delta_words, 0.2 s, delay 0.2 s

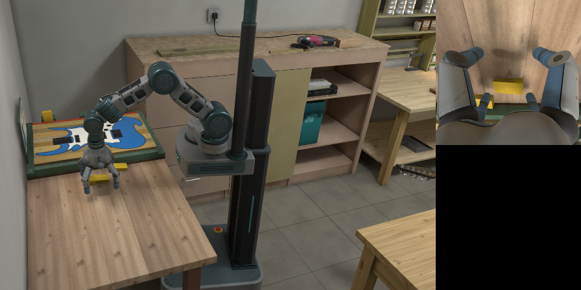R -408 909 1299, -3 100 7, -92 -6 38, 130, tips 0 -75 158, 74 0 158, 0 75 158, -75 0 158. Base. Camera 1770, 3 49 87, 100 -6 0

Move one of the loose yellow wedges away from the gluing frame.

R right 6 up 33 away 7 tipnear 1 open 1t500500500i500500500m500500500r500500500
